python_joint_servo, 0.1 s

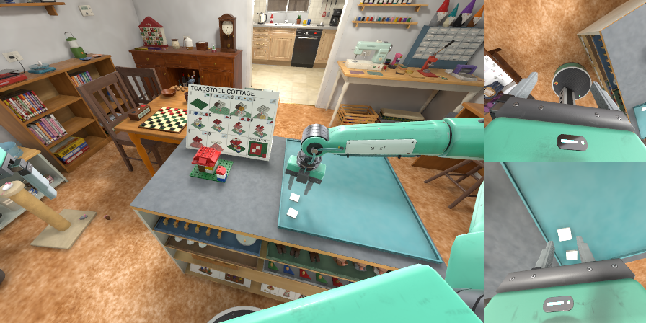R joints 105 62 -116 123 -91 75 96, 473 -298 65, 0 0 -100, -61 -79 0, 46. L joints 114 77 -90 124 108 -106 72, 416 379 265, -1 0 -100, 39 -92 0, 110. Torso joints 624. Base. Camera 135 -18 561, 71 -16 -68, -22 -98 0
right.servo_j([1.834, 1.085, -2.029, 2.140, -1.589, 1.312, 1.683])
right.gripper.move(0.046)
left.servo_j([1.982, 1.347, -1.570, 2.169, 1.881, -1.851, 1.265])
left.gripper.move(0.110)
torso.move(0.624)
base.move(0.000, 0.000, 0.000)

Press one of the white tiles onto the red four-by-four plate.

right.servo_j([1.804, 1.073, -2.035, 2.130, -1.614, 1.289, 1.691])
